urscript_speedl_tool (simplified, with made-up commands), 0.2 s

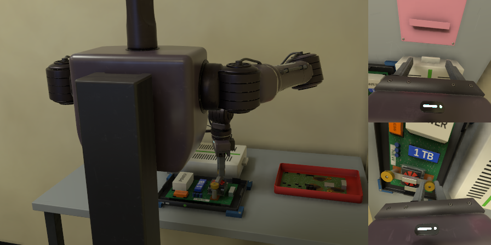R 110 588 1310, 0 100 0, -4 0 100, 25. L -80 580 1561, 0 100 0, 29 0 96, 85. Base. Camera 1503, -1 30 95, 100 3 0

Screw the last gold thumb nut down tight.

right: speedl(in_tool([-0.003, -0.002, 0.000, 0.00, 0.00, 2.08]), a=5)
right: rq_move(210)
left: speedl(in_tool([0.000, 0.000, 0.000, 0.00, 0.00, 0.00]), a=5)
left: rq_move(58)
set_base([0.000, 0.000, 0.00])
